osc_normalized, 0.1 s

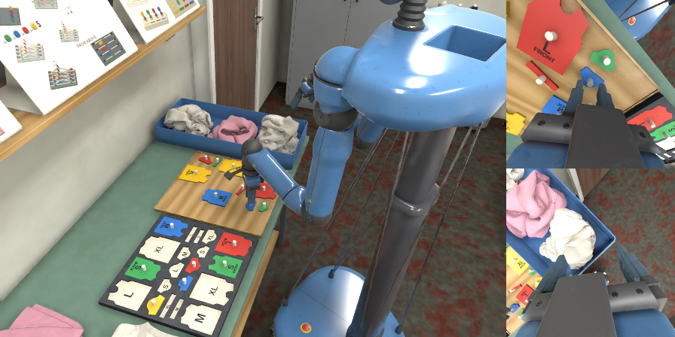R 517 -308 227, 41 -9 -91, -21 -98 0, 94. L 398 168 54, 0 0 -100, -80 60 0, 28. Base. Camera -355 1058 1105, 51 -60 -62, -75 -66 2

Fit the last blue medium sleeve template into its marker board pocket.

[0.000, 0.000, 0.000, 0.000, 0.000, 0.000, -1.00, 0.003, 0.000, -0.029, 0.000, 0.000, 0.000, 0.40, 0.000, 0.000, 0.000]
